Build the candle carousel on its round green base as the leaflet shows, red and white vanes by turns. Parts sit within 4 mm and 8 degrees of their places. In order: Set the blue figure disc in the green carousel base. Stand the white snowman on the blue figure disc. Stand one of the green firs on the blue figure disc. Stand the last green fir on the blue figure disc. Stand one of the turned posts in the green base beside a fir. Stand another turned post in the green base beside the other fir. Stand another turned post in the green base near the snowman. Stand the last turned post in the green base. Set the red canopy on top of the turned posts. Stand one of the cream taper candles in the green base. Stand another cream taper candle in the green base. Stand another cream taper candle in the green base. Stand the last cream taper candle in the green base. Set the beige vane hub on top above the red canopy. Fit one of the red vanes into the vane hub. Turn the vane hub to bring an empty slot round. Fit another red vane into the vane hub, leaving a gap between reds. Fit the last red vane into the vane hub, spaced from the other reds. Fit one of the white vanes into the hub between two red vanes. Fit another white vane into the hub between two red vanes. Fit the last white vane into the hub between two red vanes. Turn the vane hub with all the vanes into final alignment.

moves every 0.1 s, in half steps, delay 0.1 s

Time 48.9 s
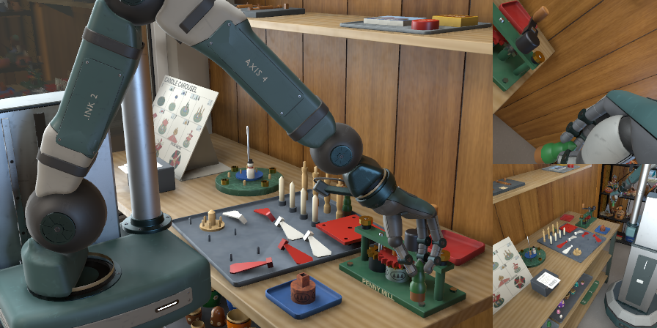C518 R564611460516595475592495539007t515534624i524557626m506557625e464504456

Rt501506498
hold
hold
B498500500
B493500500
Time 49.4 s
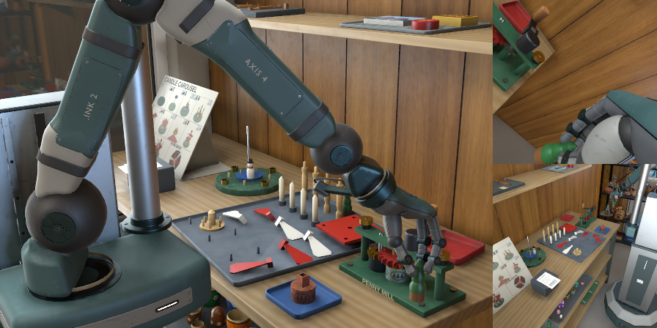C518 R564611461516595475592495539008t515534624i524556626m506556625e463504456

B484500500
B475500500
B467500500
B459500500
B452500500
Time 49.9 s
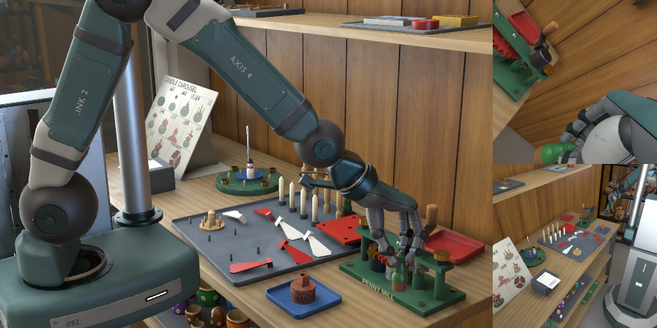C518 R556612472516595475592495539008t515534624i524556626m506556625e456504468

B446500500
B441500500
B436500500
B431500500
B428500500
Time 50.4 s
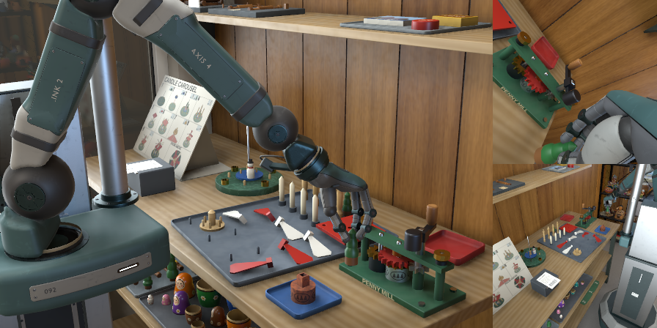C518 R539612499516595475592495539008t515534624i524556626m506556625e439504494

B427500500
B426500500
B426500500
B428500500
B430500500
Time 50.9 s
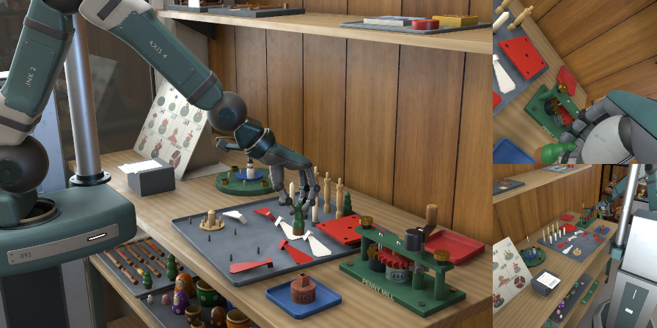C518 R518611531516595475592495539008t515534624i524556626m506556625e418504527

B433500500
B438500500
B443500501
B448500501
B455500500
